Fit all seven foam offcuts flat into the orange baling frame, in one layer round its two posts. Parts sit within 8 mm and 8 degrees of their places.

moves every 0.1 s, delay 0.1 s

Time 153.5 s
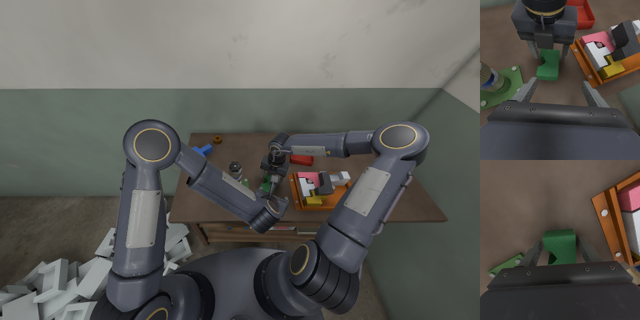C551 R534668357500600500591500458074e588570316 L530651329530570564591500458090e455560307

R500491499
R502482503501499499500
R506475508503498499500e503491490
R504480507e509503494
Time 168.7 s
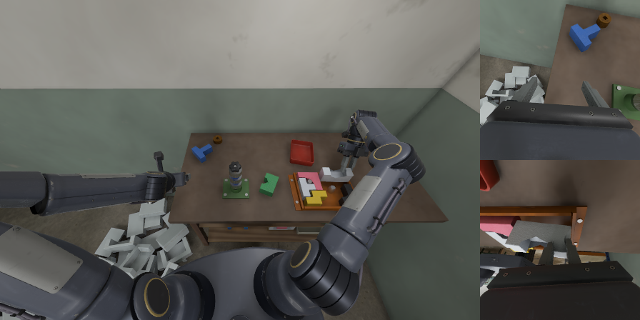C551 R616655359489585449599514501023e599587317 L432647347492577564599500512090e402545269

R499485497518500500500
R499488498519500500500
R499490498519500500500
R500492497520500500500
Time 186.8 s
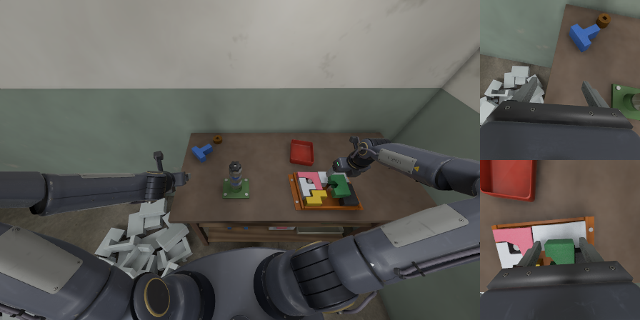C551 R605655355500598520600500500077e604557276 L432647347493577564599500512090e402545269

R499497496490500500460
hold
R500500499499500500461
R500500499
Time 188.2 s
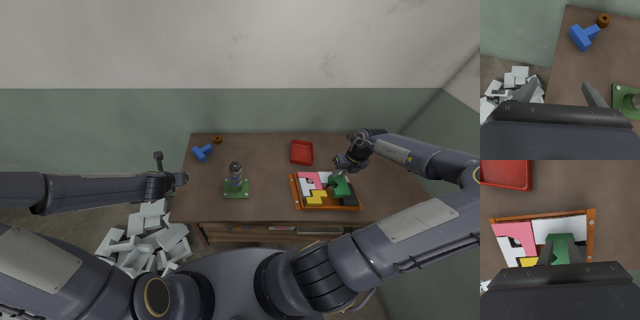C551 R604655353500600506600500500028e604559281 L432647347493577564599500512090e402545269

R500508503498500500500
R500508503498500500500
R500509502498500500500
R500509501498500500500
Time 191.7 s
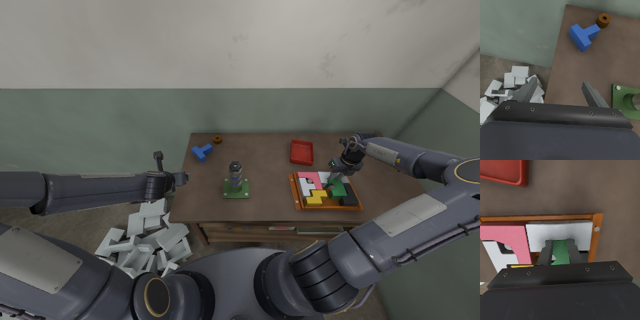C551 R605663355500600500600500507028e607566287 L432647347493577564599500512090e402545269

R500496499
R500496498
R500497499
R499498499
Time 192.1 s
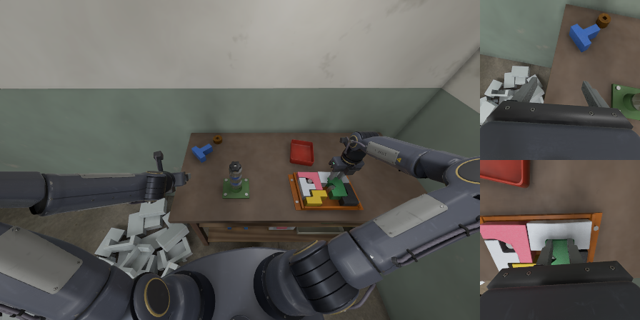C551 R605662355500600500600500507028e607565286 L432647347493577564599500512090e402545269

hold
hold
R500497498
R499495497501501500505
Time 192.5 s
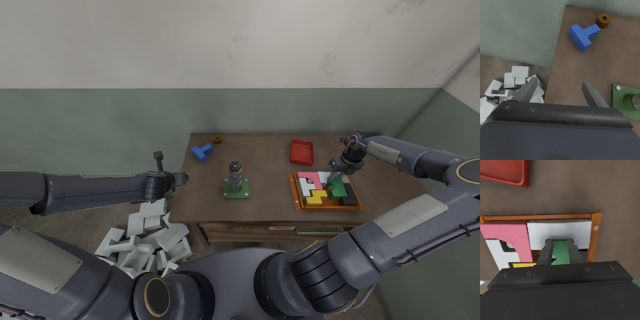C551 R604661355500600500600500507028e607565286 L432647347493577564599500512090e402545269

R499496496501503500500
R499498495500504500500
R500502496500504500500
R500505498500503500500
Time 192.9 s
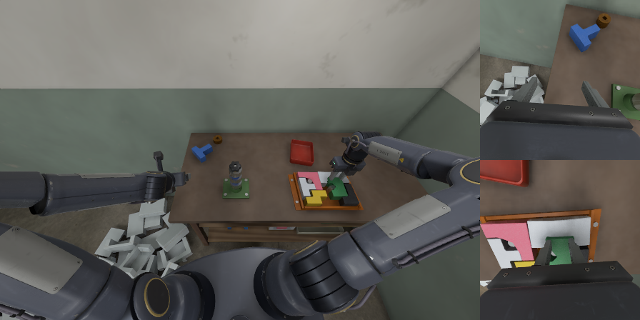C551 R604660353500600500600500503033e606563285 L432647347493577564599500512090e402545269

R500507500
R500508501
R500508501
R500507500
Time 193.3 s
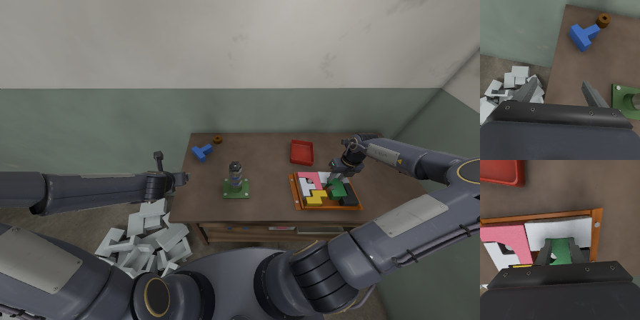C551 R604663354500600501600500501033e607564286 L432647347493577564599500512090e402545269

R500506499
R500506498
R500505498500500500490
R500504499500500500490
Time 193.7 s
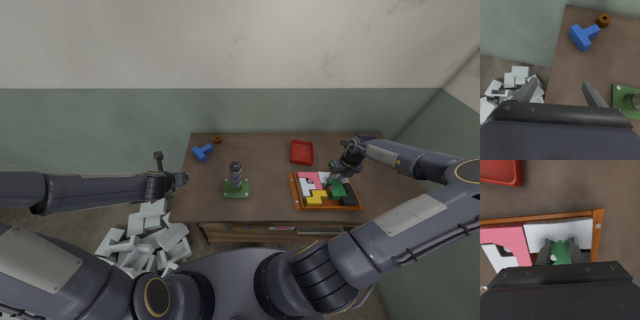C551 R605665354500600501600500501033e608565287 L433647348493577564599500512090e402545269

R500503499500500500490
hold
R500503498500500501492
hold
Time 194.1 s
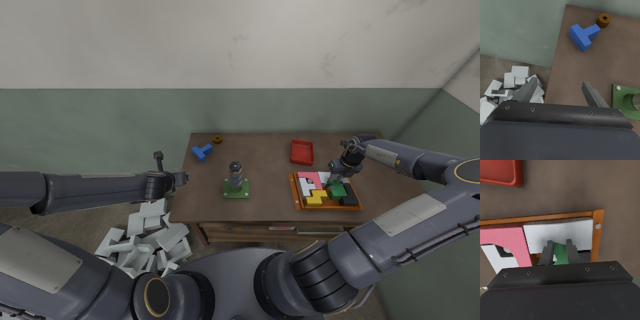C551 R605665354500600501600500501019e608565287 L432647348493577564599500512090e402545269

hold
hold
R499502497
R499502496500499500500
R500502496
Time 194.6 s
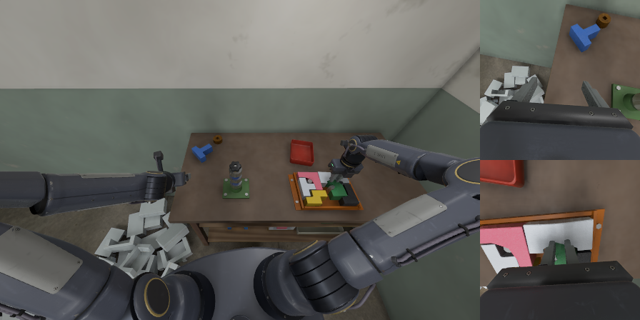C551 R604665354500600501600500501018e608566286 L432647347493577564599500512090e402545269

R500502496499499500500
R500502497
hold
R500502498500500500500
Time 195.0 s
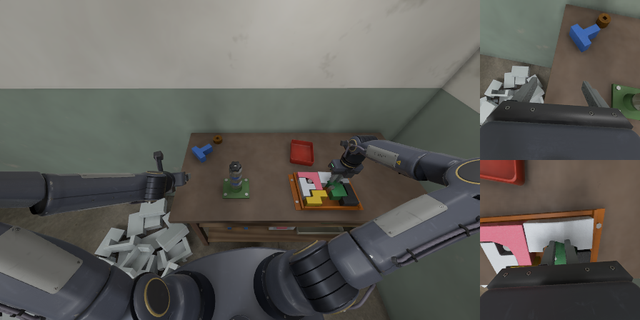C551 R605665353500600501600500503018e608565286 L432647347493577564599500512090e402545269

hold
hold
R500499499
hold
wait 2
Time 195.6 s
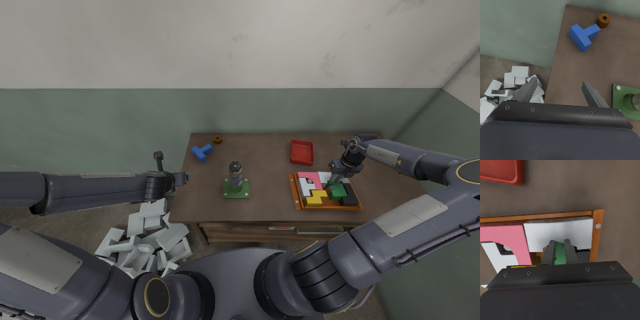C551 R605664354500600501600500503018e607565286 L432647347493577564599500512090e402545269

R500502498500500500514
hold
hold
hold
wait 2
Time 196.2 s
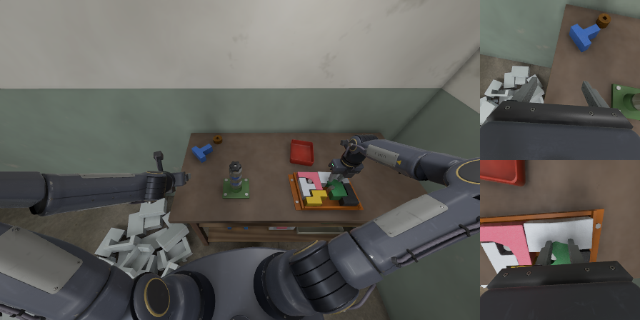C551 R605664354500600501600500503031e607565286 L432647347493577564599500512090e402545269

hold
R499501498
hold
R500499499
R500497500
R500495499
R499494499
R499493499
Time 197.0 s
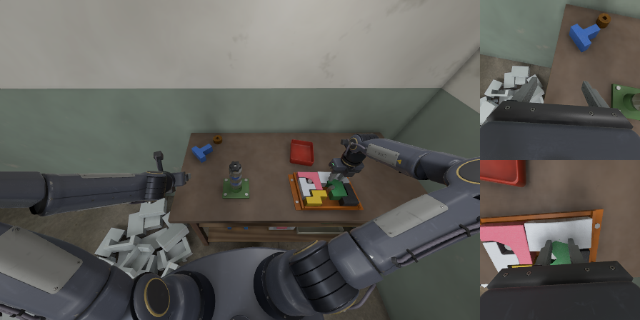C551 R605663354500600501600500503031e607565286 L432647347493577564599500512090e402545269

R499492499
R500494499
hold
hold
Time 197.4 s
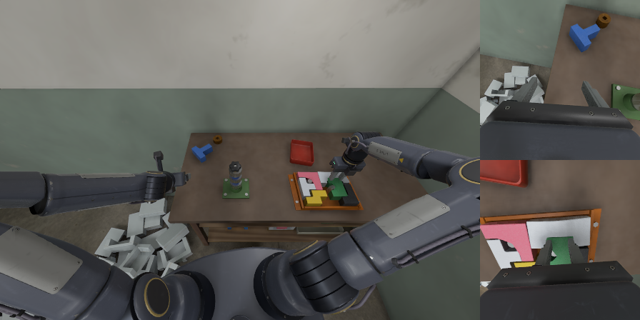C551 R604661354500600501600500503032e606563285 L432647347493577564599500512090e402545269

R499497499
R499495499
R499494499
R500494499
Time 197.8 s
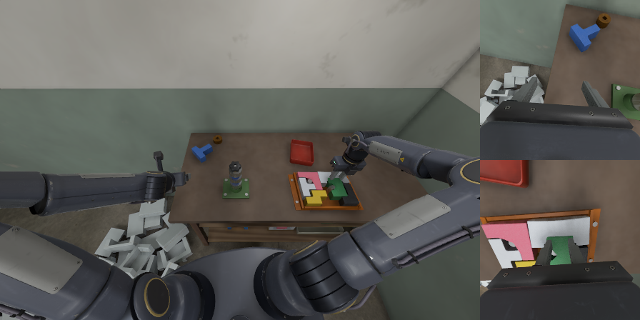C551 R604660354500600501600500503032e606563285 L432647347493577564599500512090e402545269

R500490499
R498487500500500500540
R486483503502499500540
R473482508503497500540
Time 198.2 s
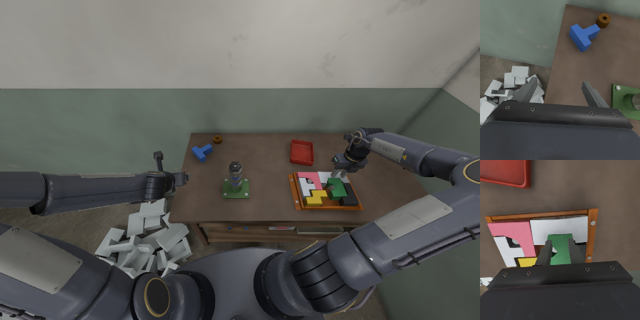C551 R604656354500600501600500503032e605561284 L432647347493577564599500512090e402545269

R458483512505495500540
R450488515506493501540
R445491517507493501540
R444492518507493501540
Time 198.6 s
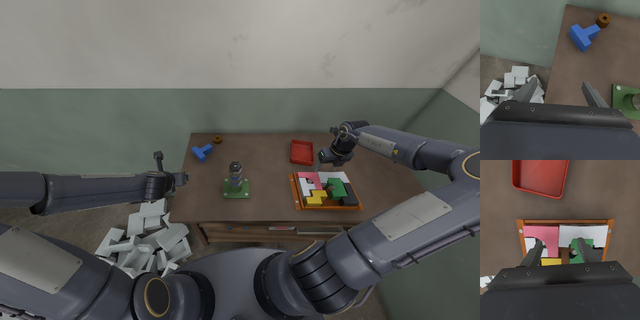C551 R586650360499600508599500511077e601557285 L432647347493577564599500512090e402545269

R445494517507493501500
R444495517507493502500
R445496516507493502500
R443496517507493502500e492506523
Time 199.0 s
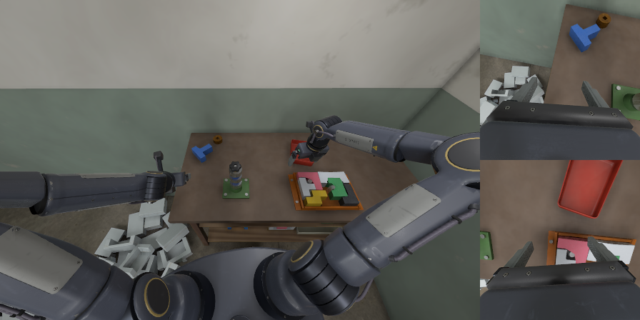C551 R563647367496598518598500520110e597556291 L432647347493577564599500512090e402545269

R444496517507493502500e490508525
R445497516507493502500e488508526
R444497516507493502500
R444498517507493503500
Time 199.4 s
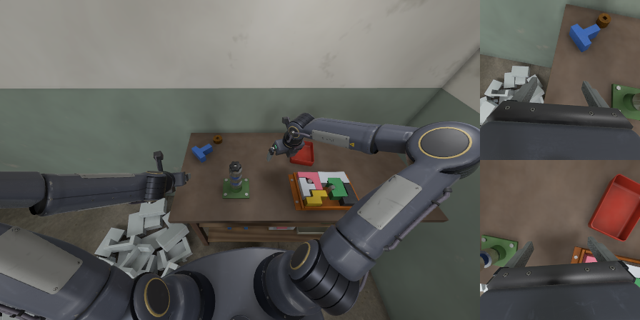C551 R540646374491596527595500530110e592559302 L433647347493577564599500512090e402545269

R444498517507493503500
R445498516507493503500
R445498516507493503500
R445499516507493503500
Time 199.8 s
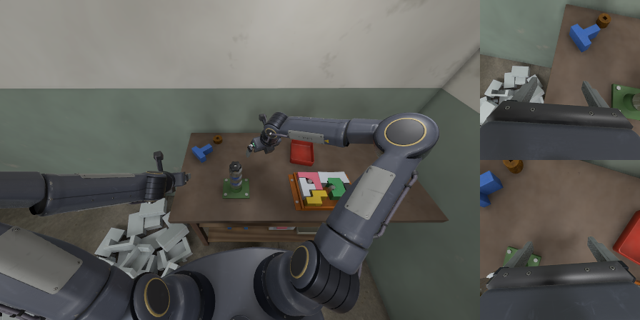C551 R517646382485593534592500540110e584562314 L433647347493577564599500512090e403545269

R444500516507493503500
R444500516507493503500
R444501516507493504500
R444502516506493504500e469520524
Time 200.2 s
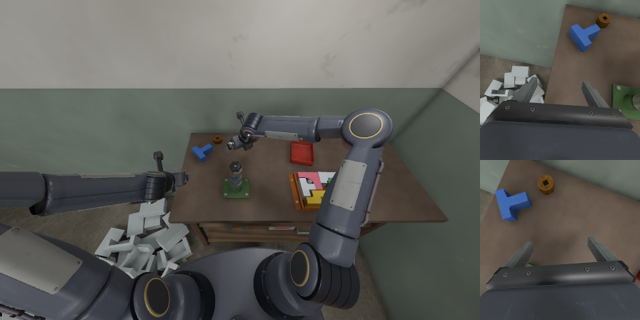C551 R494646389477588541587500549110e571567324 L433647347493577564599500512090e403545269

R445503516506493504500
R444504516506493504500
R446505516506493504500
R446507516506493505500
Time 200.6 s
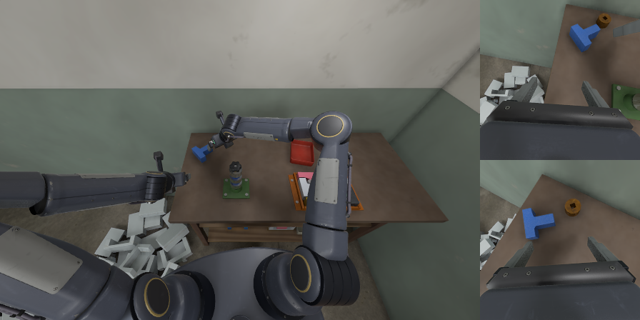C551 R470648396468584545582500557110e558575333 L433647347493577564599500512090e403545269

R453510514506494504500
R462512510505495503500
R475512506503497503500
R488510503502498502500
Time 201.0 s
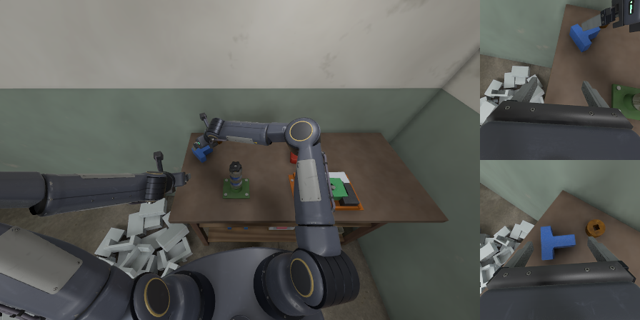C551 R451653401460579547577500564110e543584339 L433647347493577564599500512090e403545268

R498505501
hold
hold
hold
hold
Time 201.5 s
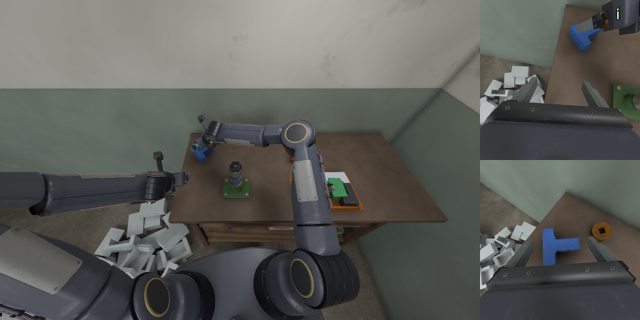C551 R450655402459578548576500565110e541587340 L433647347493577564599499512090e403545268

hold
hold
R502499500
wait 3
R499502500
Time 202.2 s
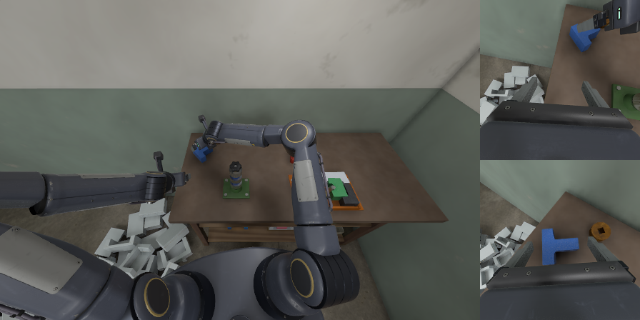C551 R450655402459578548576500565110e541587340 L433647347493577564599499512090e403545268

R498506501
R497512502
R496516503
R496518501
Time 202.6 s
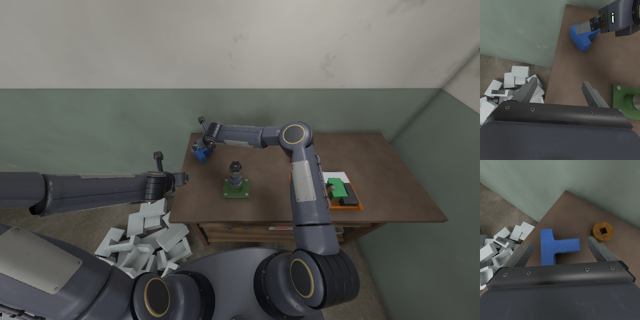C551 R449659403459578548576500565110e540589340 L433647347493577564599499512090e403545269

R498517500
R500513499
R501509499
R501504499
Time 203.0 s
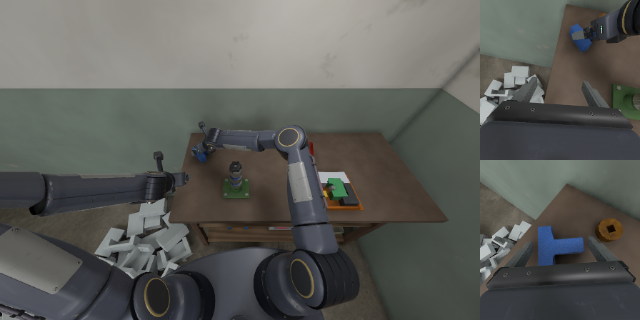C551 R448666403459578548576500565110e538593341 L433647347493577564599499512090e403545268

hold
hold
R501499499500500500473
hold
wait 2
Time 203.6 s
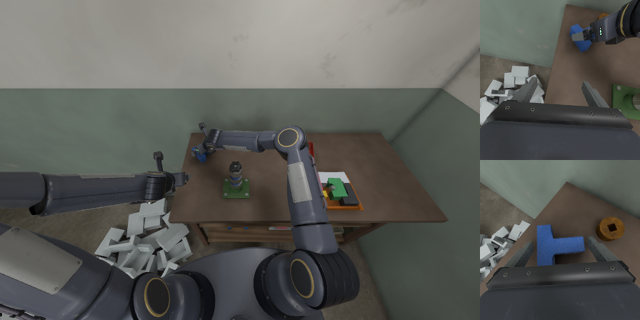C551 R448666403459578548576500565108e538594341 L433647347493577564599499512090e403545268

hold
hold
R501496499
R503490499
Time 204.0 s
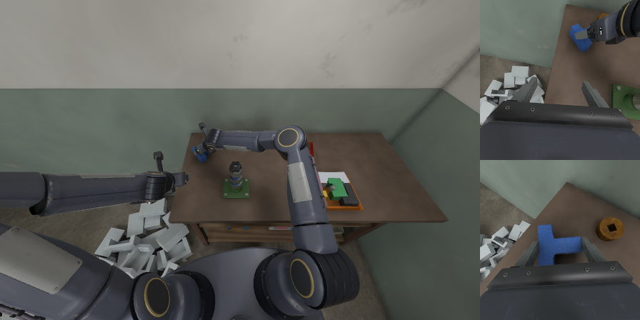C551 R448666403459578548576500565084e538593341 L433647347493577564599499512090e403545269

R513486497500499500500
R528484493500497500500
R542485491500496500500
R550488488500495500500
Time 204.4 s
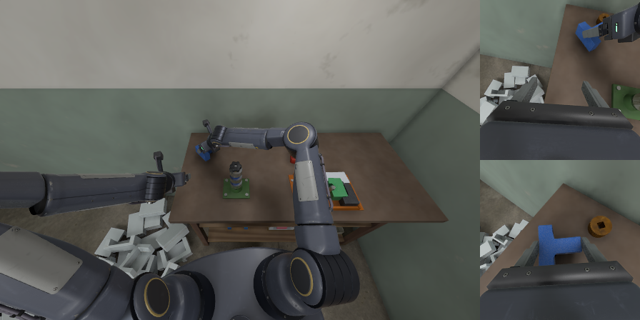C551 R456661402458578547574500567084e544590340 L433647347493577564599499512090e403545268

R552490486500494500500
R552492485500494500500
R553493484500494500500e553494482
R551494483500494500500e550498480
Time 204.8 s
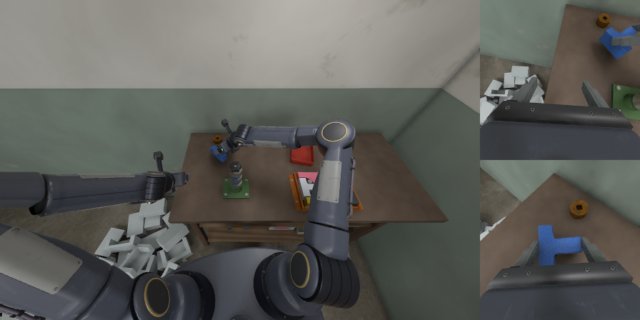C551 R477657396454578544569500572084e565583335 L433647347493577564599499512090e403545268

R551494481500494500500e549498477
R551494480500495500500e547499474
R552494478499495500500
R550495477499494500500
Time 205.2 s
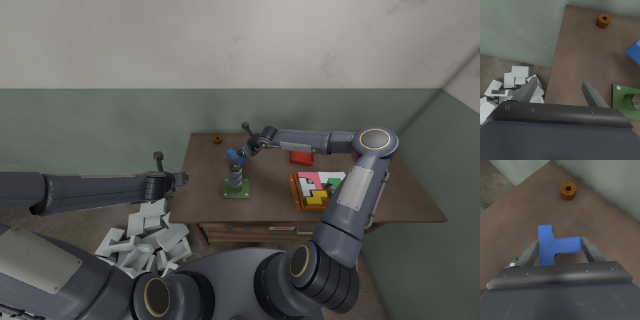C551 R498655389451577540563500578084e585581326 L433647347493577564599500512090e402545269

R550496476500494500500
R548496475500494500500
R548496474500494500500
R547496473500494500500
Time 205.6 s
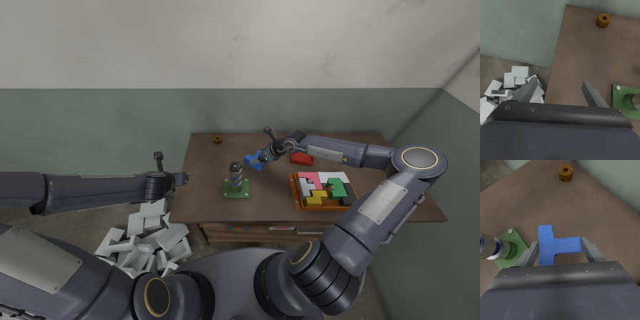C551 R519653379448578535556500583084e603583311 L433647347493577564599499512090e402545269

R546497472500494500500
R546497470499494500500
R545498469499494500500
R544498469500494500500
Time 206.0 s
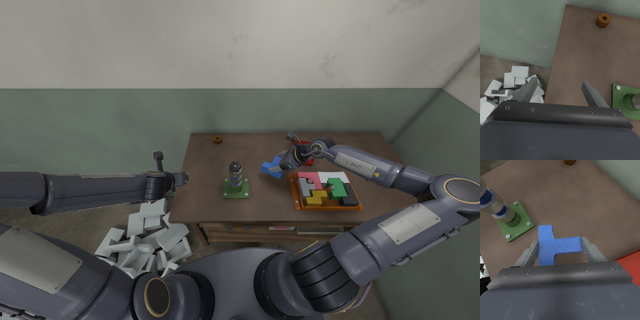C551 R538652367445578531549500587084e617588292 L432647347493577564599500512090e402545269

R543498467500494500500
R542498466500494500500
R542499464500494499500
R542499463500494499500
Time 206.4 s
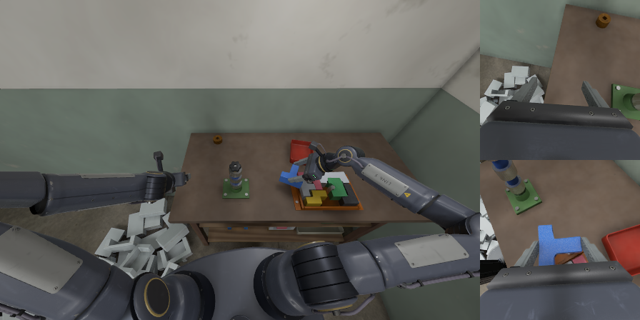C551 R556651354442577526541500591084e624593272 L432647347493577564599500512090e402545269

R541499462499494500500
R540500461499494500500
R539501461499495500500
R538501460500495500500
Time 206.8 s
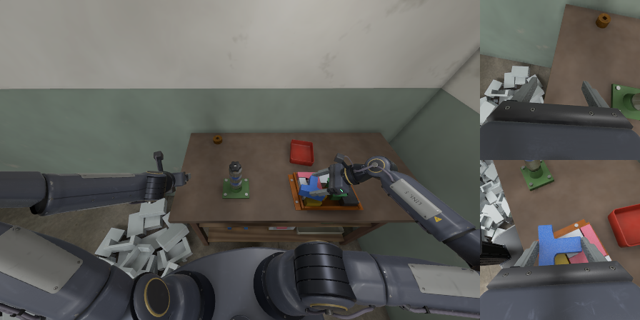C551 R573651338441578521533500594084e626597252 L432647348493577564599500512090e402545269

R534502462500495500500
R530503465499495500500
R522504474499496500500
R513505484
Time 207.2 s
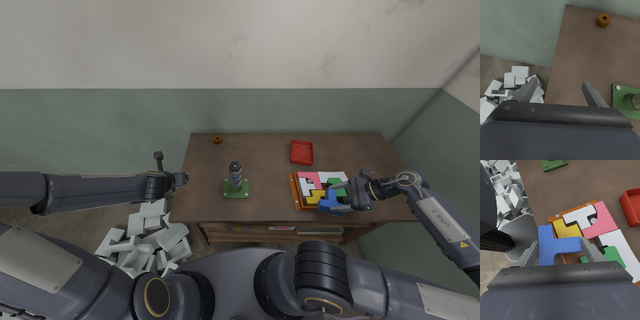C551 R587652323439577517527500596084e623600236 L432647348493577564599500512090e402545269

R506504492
hold
hold
hold
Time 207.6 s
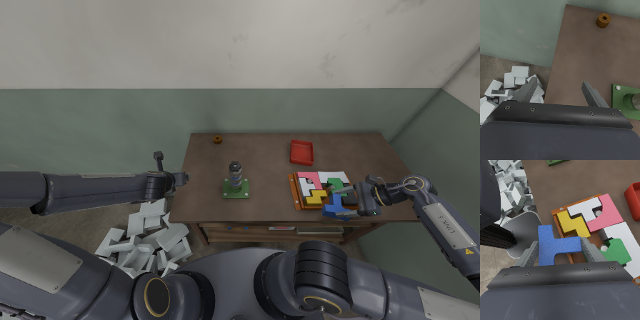C551 R590653320439578516526500597084e622601233 L432647348493577564599500512090e402545269

hold
hold
R498500499
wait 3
R500503500500501500495
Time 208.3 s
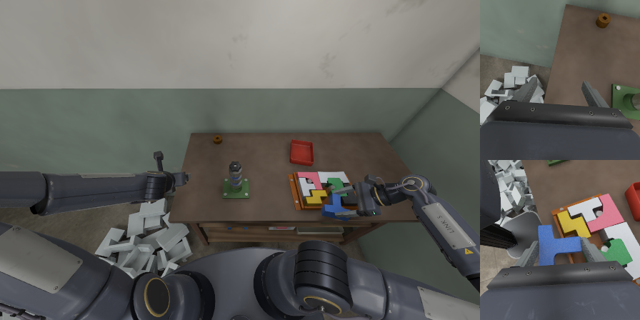C551 R589653320439578516526500597084e622601233 L432647348493577564599500512090e402545269

R501507500500502499500
R501510501501503499495
R500510501501503500500
R499507503
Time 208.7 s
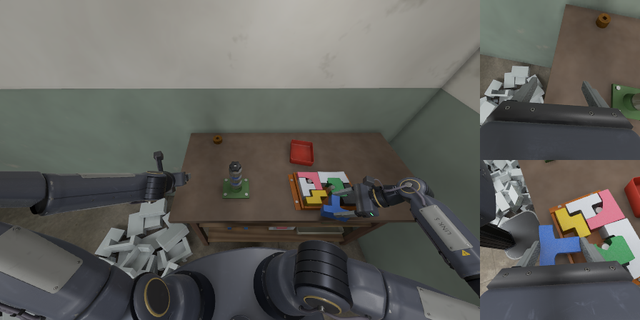C551 R590657321440578519529500596080e622602232 L432647348493577564599500512090e402545269

R499504505
R499501505
R499500503
hold
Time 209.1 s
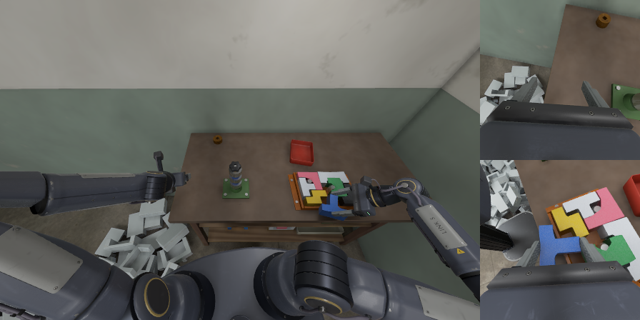C551 R590658323440578519530500595080e623604234 L432647348493577564599500512090e402545269

hold
R499499501
R499498504500501500500
R497498503
R495499501
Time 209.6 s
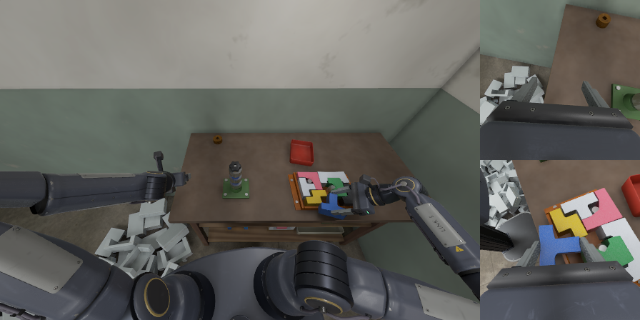C551 R589658324440578519531500595080e623604235 L432647348493577564599500512090e402545269

R495499499500499500500
R496499499
R497499499
hold
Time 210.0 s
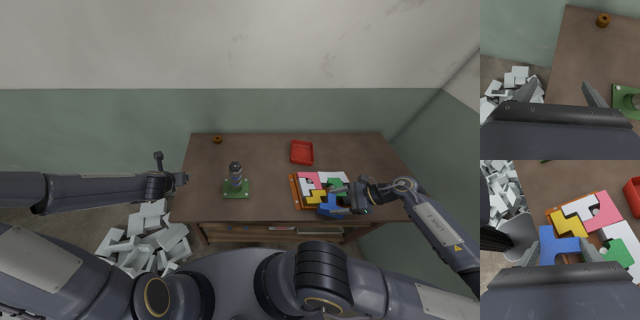C551 R588658324440578519530500595080e624604235 L432647348493577564599500512090e402545269

hold
hold
R499499497500498502500
R500499496501496504500
R500499496502495505500
